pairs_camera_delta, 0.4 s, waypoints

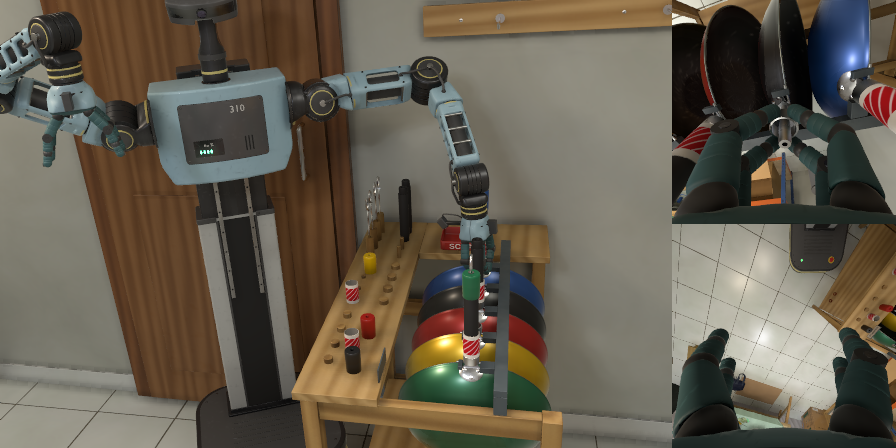R -476 -136 1279, 8 91 41, 97 -16 16, 112, tips 19 -66 131, 19 66 131, -19 66 131, -19 -66 131. L 338 103 1588, 16 92 36, 48 -39 79, 6, tips 19 11 130, 19 -12 131, -19 -7 130, -19 6 130. Base. Camera 847, -8 -91 -40

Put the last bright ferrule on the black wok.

R: position x=+0 y=+0 z=+0 thumb thumb_x=+0 thumb_y=+0 thumb_z=+0 index index_x=+0 index_y=+0 index_z=+0 middle middle_x=+0 middle_y=+0 middle_z=+0 ring ring_x=+0 ring_y=+0 ring_z=+0 | L: position x=+2 y=+24 z=+11 rotation rx=-0.2 ry=-0.2 rz=-0.4 grip=-6 thumb thumb_x=-1 thumb_y=-8 thumb_z=-4 index index_x=+0 index_y=+16 index_z=-7 middle middle_x=+0 middle_y=+12 middle_z=-6 ring ring_x=+0 ring_y=-13 ring_z=-7 | base forward=+0 left=+0 turn_left=+0.0
